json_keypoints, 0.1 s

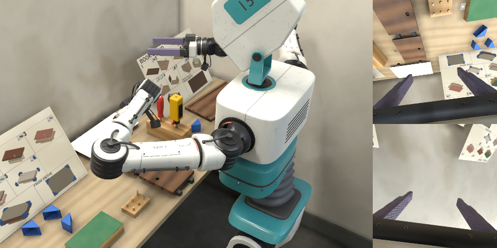R 556 -113 1237, 87 50 -2, -49 86 17, 128. L 483 200 1062, 58 0 -82, 0 100 0, 128. Base. Camera -360 1035 1947, 45 -67 -59, -83 -56 0
{"right": {"points": [452.2, -173.1, 1239.7, 592.3, -176.6, 1224.7, 519.9, -49.9, 1249.1]}, "left": {"points": [413.4, 199.8, 1160.6, 482.2, 274.3, 1062.6, 482.9, 126.3, 1062.4]}, "base": [0.0, 0.0, 0.000]}

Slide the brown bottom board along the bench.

{"right": {"points": [454.1, -221.2, 1191.8, 584.9, -258.6, 1154.6, 547.2, -116.8, 1174.2]}, "left": {"points": [413.4, 199.8, 1160.4, 482.1, 274.4, 1062.5, 482.9, 126.4, 1062.2]}}
